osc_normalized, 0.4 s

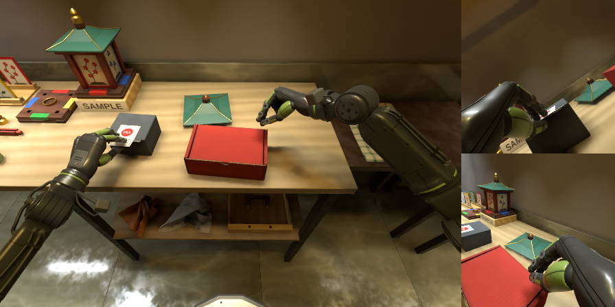R 550 -87 138, 3 59 -81, 91 32 27, 0, tips 15 40 125, 24 51 126, 6 51 126, -10 41 66, -22 39 60. L 518 306 81, 80 -20 -57, -56 12 -82, 2, tips 15 -38 125, 24 -55 127, 6 -55 126, -10 -40 66, -21 -39 59. Base. Head 0 50. Camera 97 1 538, 64 0 -77, 0 -100 0

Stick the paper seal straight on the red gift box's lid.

[0.003, 0.000, -0.002, 0.000, 0.000, 0.000, 0.99, 0.000, 0.018, -0.007, -0.007, -0.013, -0.007, 0.001, -0.013, -0.008, 0.000, 0.000, -0.022, 0.005, 0.000, -0.020, 0.001, -0.002, 0.003, 0.000, 0.000, 0.000, 1.00, 0.009, -0.081, -0.037, -0.015, 0.061, -0.019, -0.005, 0.051, -0.023, 0.001, -0.001, -0.021, 0.000, 0.000, -0.019, 0.000, 0.000, 0.000, 0.000, 0.000]
